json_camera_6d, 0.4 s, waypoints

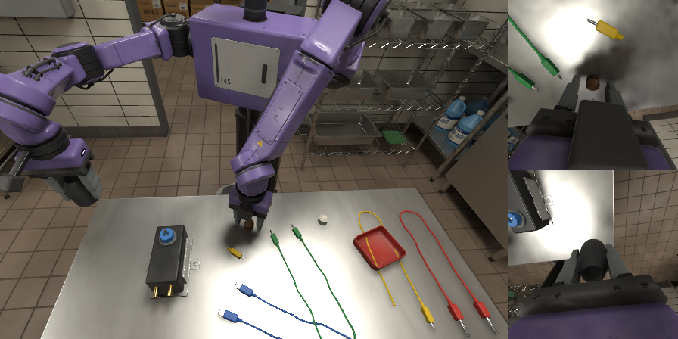R -360 45 511, -5 68 73, -99 6 -12, 46. L -13 139 649, -5 68 73, -94 -27 19, 49. Base. Camera 595, 5 -68 -73
{"right": {"position": [-0.360, 0.045, 0.511], "rotation": [0.131, 0.732, -0.669, -0.990, 0.065, -0.123], "gripper": 0.046}, "left": {"position": [-0.013, 0.139, 0.649], "rotation": [-0.325, 0.684, -0.653, -0.945, -0.269, 0.188], "gripper": 0.049}, "base": [0.000, 0.000, 0.000]}

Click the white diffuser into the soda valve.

{"right": {"position": [-0.360, 0.045, 0.511], "rotation": [0.131, 0.732, -0.669, -0.990, 0.065, -0.124], "gripper": 0.036}, "left": {"position": [0.026, 0.095, 0.606], "rotation": [-0.326, 0.683, -0.653, -0.944, -0.269, 0.189], "gripper": 0.053}, "base": [0.000, 0.000, 0.000]}
